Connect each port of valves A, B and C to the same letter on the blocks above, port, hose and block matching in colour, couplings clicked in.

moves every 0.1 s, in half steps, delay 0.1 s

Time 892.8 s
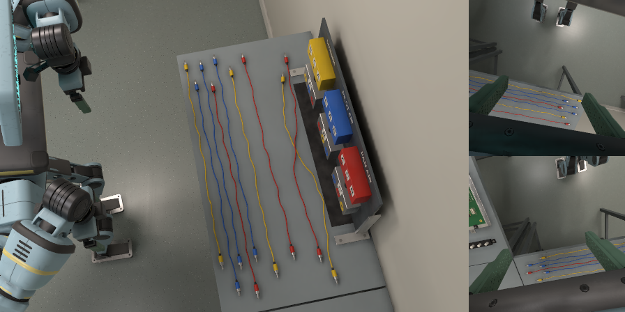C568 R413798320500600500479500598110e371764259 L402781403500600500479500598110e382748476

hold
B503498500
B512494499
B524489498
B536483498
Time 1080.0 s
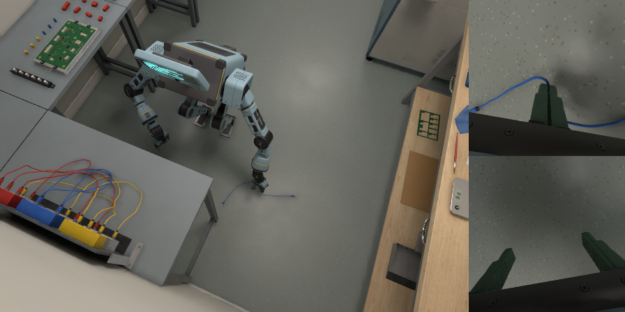C567 R371999484500600500554500584100e336910540 L552999401521591464431540560001e546907448

hold
hold
hold
hold
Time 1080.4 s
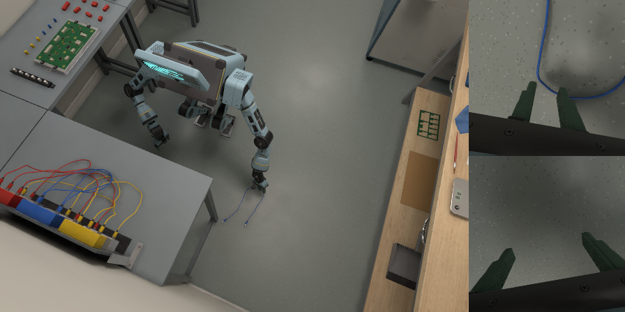C567 R371999484500600500554500584100e336910540 L552999401521591463431540560039e546907448

hold
hold
R500502500500502500500 L499490502
R500504500500508500500 L497476505
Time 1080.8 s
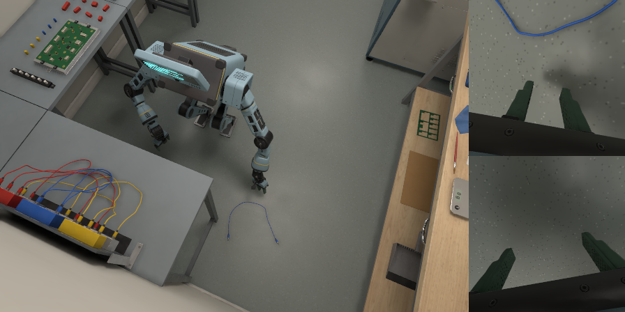C567 R371999484500600500554500584100e336910540 L552999401521591464431540560040e546907448

R500506500500514500500 L493456510
R499508497500520500500 L485438516502498501500
R499510497498522499500 L469432525507498504500e551434484
R499512497498524499500 L451438535512496508500e540440483
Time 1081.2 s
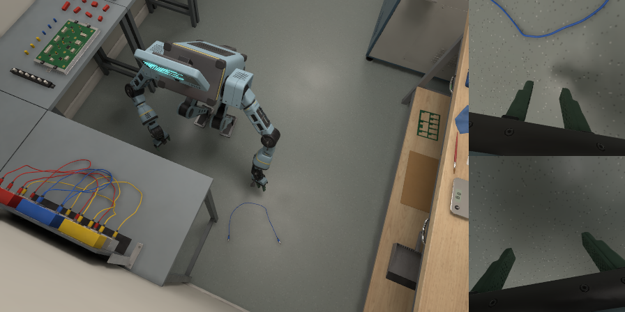C567 R371999484500600500564500577100e338911540 L550999404521591464430540560040e555899447

R498512496500526500500 L435444544515492510500e529450485
R499512497500524500500 L423450548518492512500
R499510497500524500500 L416450548519492515500
R499512497500524500500 L418452549519490515500
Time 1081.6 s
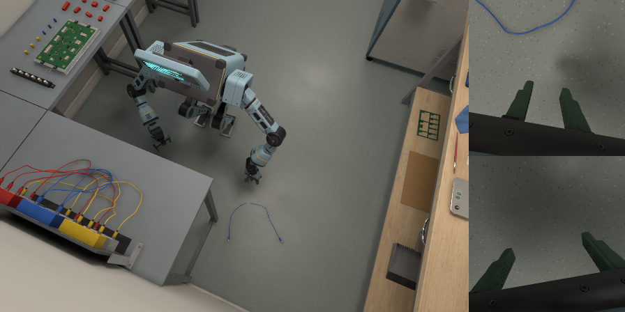C567 R371999483500600500577500564100e340913541 L535999413515596476425527560040e562888443

R498512496500524500500 L418450549520490513500
R497512498500526500500 L416450548520492513500
R499510497500524500500 L418452544519492515500
R499510497500522500500 L425456544518490512500
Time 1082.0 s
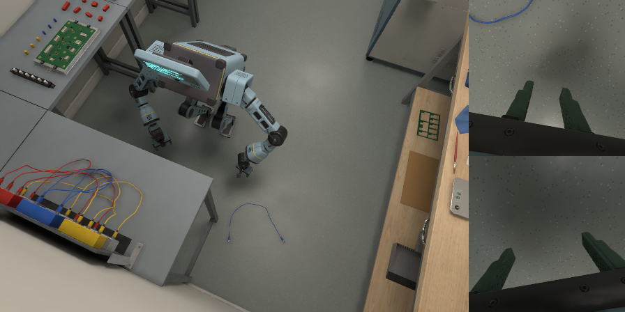C567 R371999483500600500588500548100e343915542 L517995424506599491419511558040e564883442

R499508497500516500500 L442464534513492509500
R500506500500512500500 L461476522510496507500
R500502500 L483490511
hold
